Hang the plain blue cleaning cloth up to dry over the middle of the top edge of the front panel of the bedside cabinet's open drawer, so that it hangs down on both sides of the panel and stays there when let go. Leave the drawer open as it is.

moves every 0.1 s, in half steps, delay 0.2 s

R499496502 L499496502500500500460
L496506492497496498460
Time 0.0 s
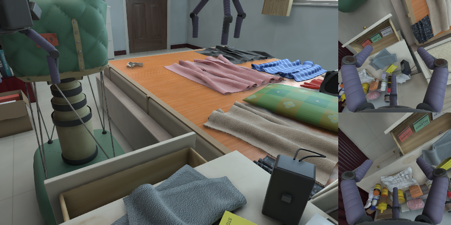C528 R440535337500600500586500551102e387419381 L530523388500600500586500551102e496414454

L492520476492492497460
L486544452484484494500
L481562432478478493460
L477578417474472492500
L475584408470470492500
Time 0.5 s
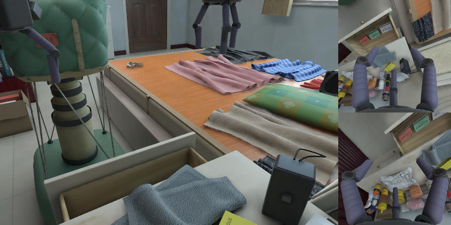C528 R440534338500600500586500551102e387419382 L529528383502600495583501555070e496416452

L476586407470468492500
L474588406468468490500
L476586404468468490500
L473588404468468490500
L476588404468468490500
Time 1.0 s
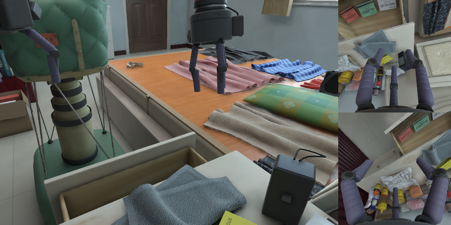C528 R440535337500600500586500551102e387419382 L524546365511597477570509571056e495428443

L474588406468468490500
L480590412470472492500
L489594420474478492500
L499594437482484495500
R499498502 L506588451
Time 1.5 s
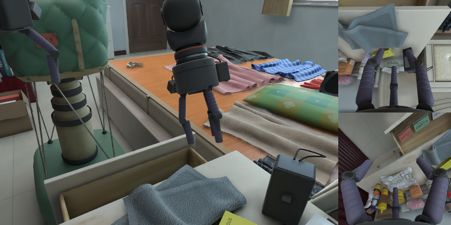C528 R440535337500600500586500551102e387418382 L520564345523590462554521581056e488448432

L511574466
L513558477
L509538487
hold
hold
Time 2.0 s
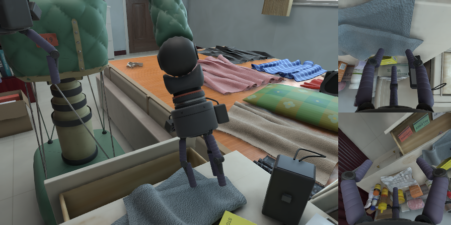C528 R440535337500600500586500551102e387419382 L521581336526587458550525583056e483472427

hold
hold
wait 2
L497494505
L497492508
hold
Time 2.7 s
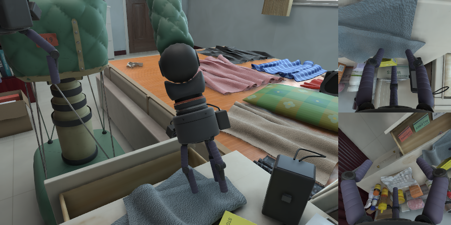C528 R440535337500600500586500551102e387419382 L522583335526587458550525583056e482476427

hold
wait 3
L494496506
L493500507
L493504507
L496508507
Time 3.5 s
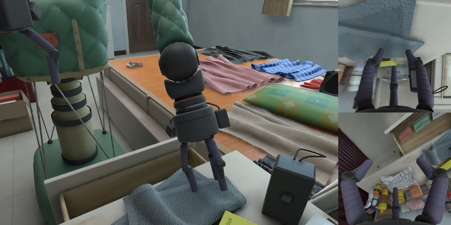C528 R440535337500600500586500551102e387419381 L522582336526587458550525583056e482475427

L497510505
L498510503
L498510503
L497512505
L498512503
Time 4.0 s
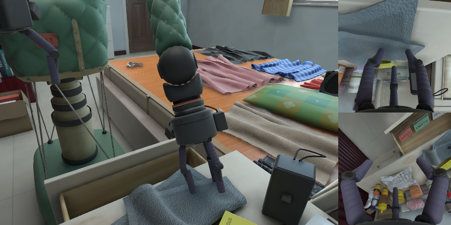C528 R440535337500600500586500551102e387419381 L521585337526587458550525583056e482477427

L498512503
L498514503
L498496503
L497494505
hold
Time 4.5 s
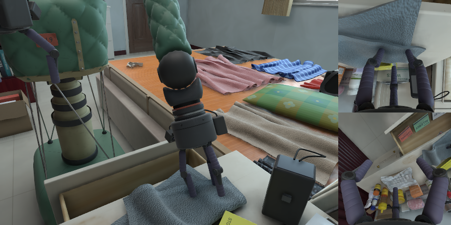C528 R440535338500600500586500551102e387419381 L521587336527587457550525583056e481480427

hold
hold
L497498505
hold
L497500505
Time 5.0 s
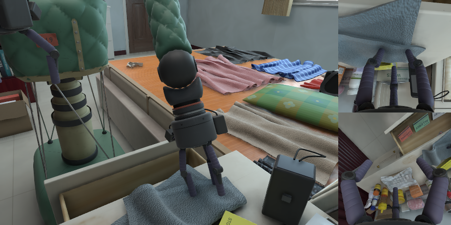C528 R440535337500600500586500551102e387419381 L521586336526587458550525583056e481479427

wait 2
L497500505500500500490
L498502503500500500490
L498504503500500500490
L498504503
L499504502500500500490
L499504502500500500490
L498504503500500500490
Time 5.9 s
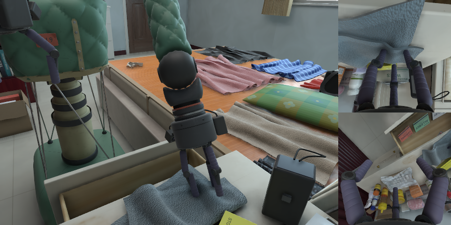C528 R440535338500600500586500551102e387419381 L521587336527587458550525583046e481480427

hold
L498504503498500499490
L498502503498500499490
L497502505500500500490
L497502505500500500490
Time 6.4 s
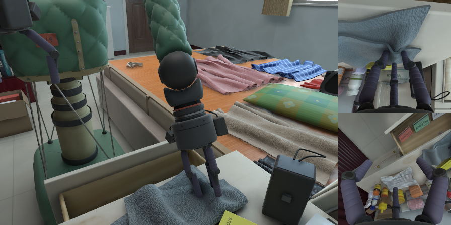C528 R440535337500600500586500551102e387419381 L522587336527587458550525583034e481480427

L497500505500500500490
L498500503500500500491
L498498503500500500492
L498498503500500500494
L498496503500500500494
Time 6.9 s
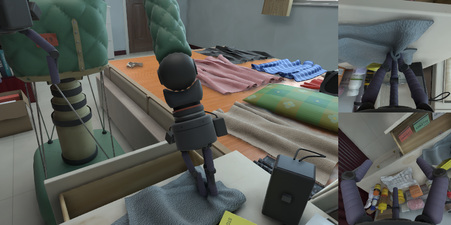C528 R440535337500600500586500551102e387419381 L522587336527586457551525583012e481481427

L498496503500500500495
hold
L497492505500498500500
L494478508501494503500
L489458512503486507500
L484432516507476512500
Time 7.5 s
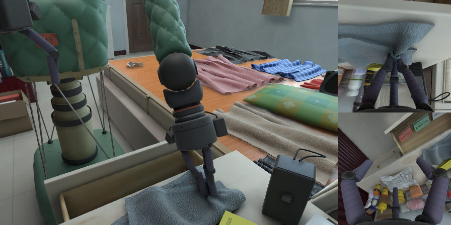C528 R440535337500600500586500551102e387419381 L522587336527587458550525583010e480481427

L478412522509468516500
L474402528509462518500
L468402534511460519500
L464412539511458519500
L459424542513458521500
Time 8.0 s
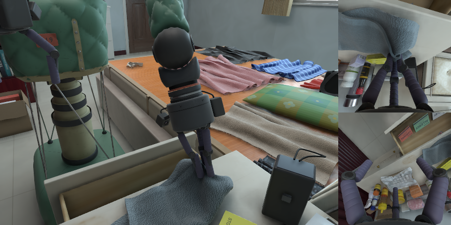C528 R440535337500600500586500551102e387419381 L519575339526590465535525590010e481466426

L454434546512458522500
L450442549512458522500
L446446551510458521500
L444450554511458519500
L444450554511458519500
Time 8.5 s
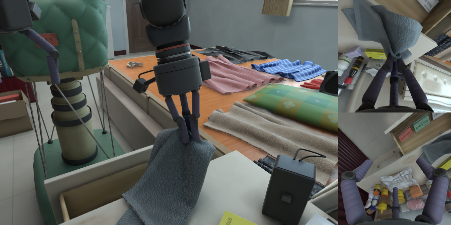C528 R440535337500600500586500551102e387419381 L511561347521595479504521598010e481448428

L441450555513458521500
L443450553512458522500
L443452553512458522500
L446454551511460519500
L453458545509464518500
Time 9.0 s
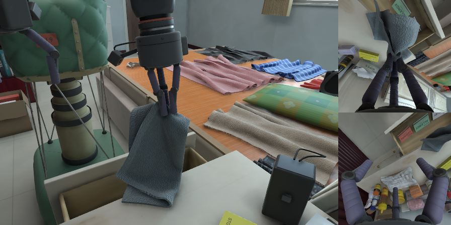C528 R440535337500600500586500551102e387419381 L499551357512599491474512596010e479436431

L459464540509470516500
L467472531507476512500
L479480520504484508500
hold
hold
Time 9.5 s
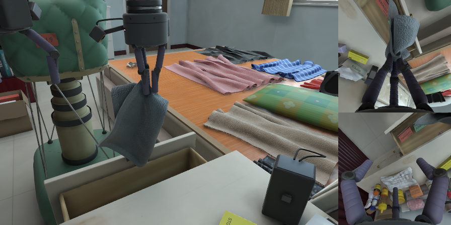C528 R440535337500600500586500551102e387419381 L490544366502600499451502587009e479427434

hold
hold
hold
L499496502500498500500
L500498500
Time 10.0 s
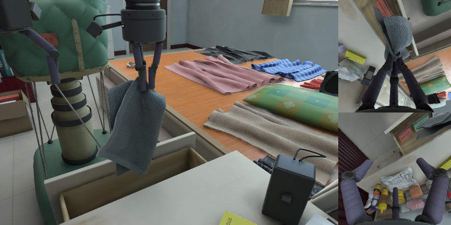C528 R440535337500600500586500551102e387419381 L489543367500600500448500586009e479426435

hold
hold
hold
hold
hold
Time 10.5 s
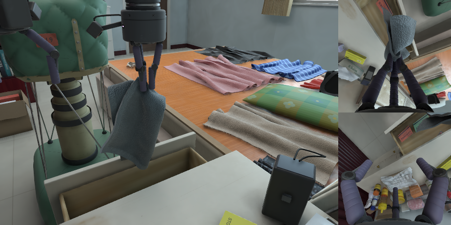C528 R440535337500600500586500551102e387419381 L489543367500600500448500585009e479426435

hold
hold
hold
hold
hold
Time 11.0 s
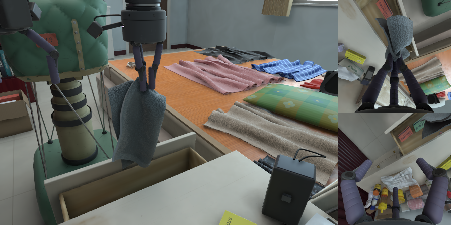C528 R440535337500600500586500551102e387419381 L489543367500600500448500585009e479426435

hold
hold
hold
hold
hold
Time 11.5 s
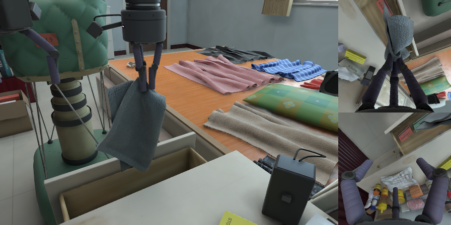C528 R440535337500600500586500551102e387419381 L489543367500600500448500585009e479426435

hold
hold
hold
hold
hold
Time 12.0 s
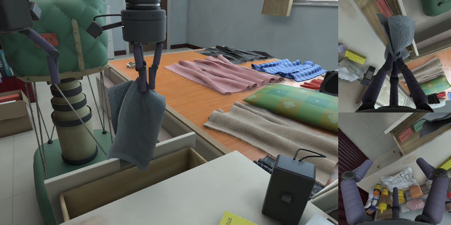C528 R440535337500600500586500551102e387419381 L489543367500600500448500585009e479426435

L499498504
L495516511
L491538520500500500500
L484570535
L477592545500502500500
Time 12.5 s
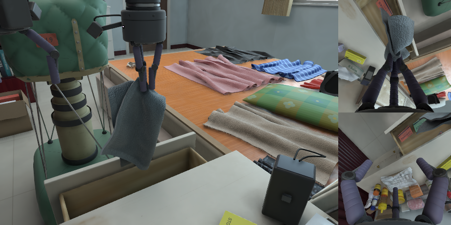C528 R440535337500600500586500551102e387419381 L489543367500600500448500585009e479426435

L469604561
L461604568500502500500
L458594573
L458586573
L460576570
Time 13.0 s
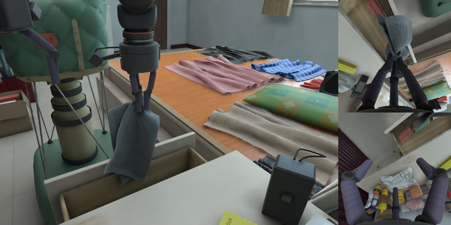C528 R440535337500600500586500551102e387419381 L484561376500600500449500586009e480434434

L462570564e504540501
L464570560
L466572557
L471576550
L475580541
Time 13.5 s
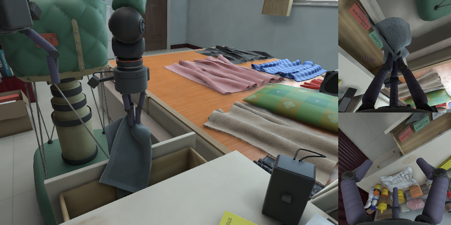C528 R440535337500600500586500551102e387419381 L476578390500600500449500586009e481442435

L483584529
L490582515
L497570505
L501556498
L502532497
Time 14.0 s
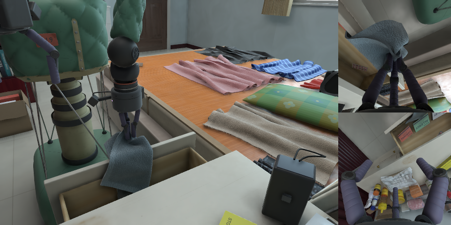C528 R440535337500600500586500551102e387419381 L472595397500600500449500586009e480456436

hold
hold
hold
hold
hold
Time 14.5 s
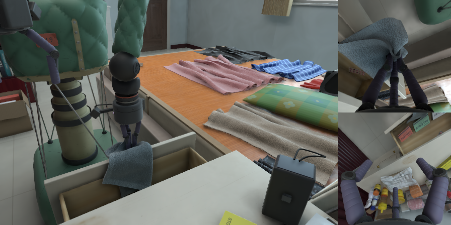C528 R440535337500600500586500551102e387419381 L472603397500600500449500586009e480463435

hold
L499498502500500500536
hold
hold
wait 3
L498494506
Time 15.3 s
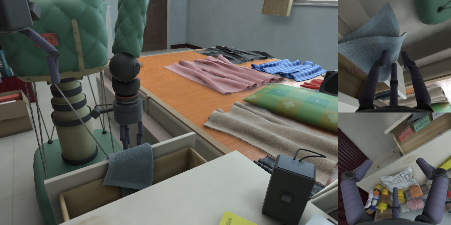C528 R440535337500600500586500551102e387419381 L472603397500600500449500586044e480463435

L492482516
L483464529
L475434541
L474408543
L480386533
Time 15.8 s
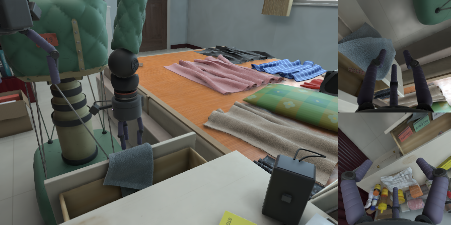C528 R440535337500600500586500551102e387419381 L471600399500600500449500586046e480461436

L489376519e502386516
L496376509
L498384503
L499402502
L497422501
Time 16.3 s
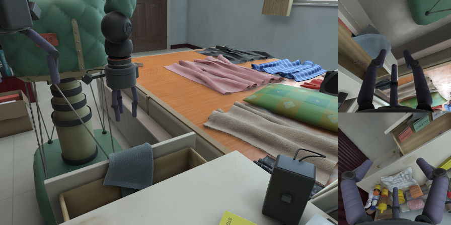C528 R440535337500600500586500551102e387419381 L468577404500600499449501586046e479440441

L499450502
L499474502
hold
hold
hold
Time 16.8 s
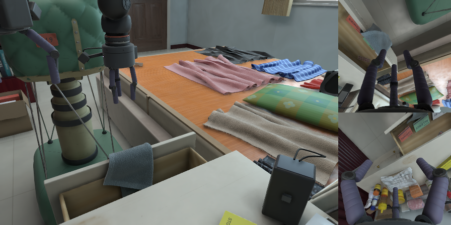C528 R440535337500600500586500551102e387419381 L468565404500600500449500586046e478427444

hold
hold
hold
hold
hold
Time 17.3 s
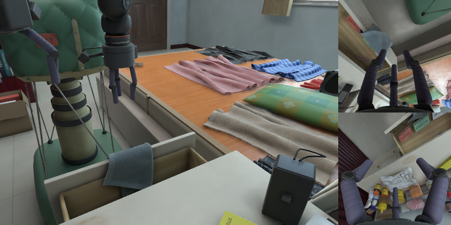C528 R440535337500600500586500551102e387419381 L468565404500600500449500586046e478427444

hold
hold
hold
hold
hold
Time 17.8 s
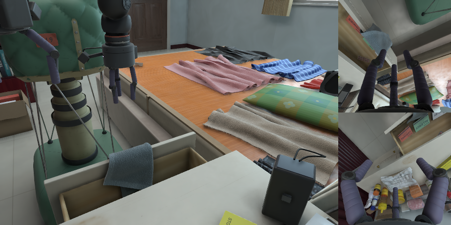C528 R440535337500600500586500551102e387419381 L468565404500600500449500586046e478427444

hold
hold
hold
hold
hold
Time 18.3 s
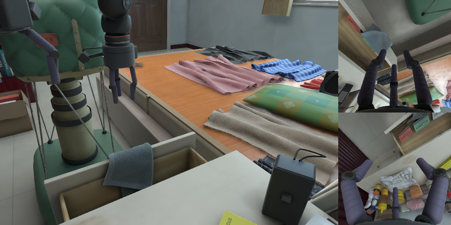C528 R440535337500600500586500551102e387419381 L468565404500600500449500586046e478427444

done
